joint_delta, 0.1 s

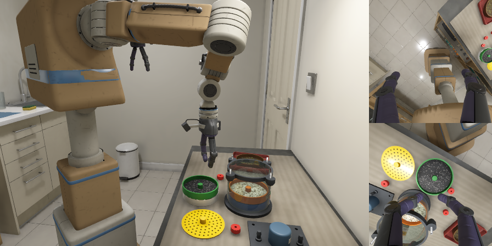R joints 83 65 -111 119 -67 -16 78, 273 -385 150, 0 0 -100, 44 90 0, 30, tips 0 -24 146, 0 23 147. L joints 128 13 -96 105 -84 36 -88, 327 117 444, 0 0 -100, 0 -100 0, 126, tips 0 75 146, 0 -74 147. Torso joints 670. Base. Camera -247 -875 467, 63 73 -25, 76 -65 -2

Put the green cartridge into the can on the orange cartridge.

R449476486492550457438501t500500500i500500500 L500500501501500500501500 B500500500
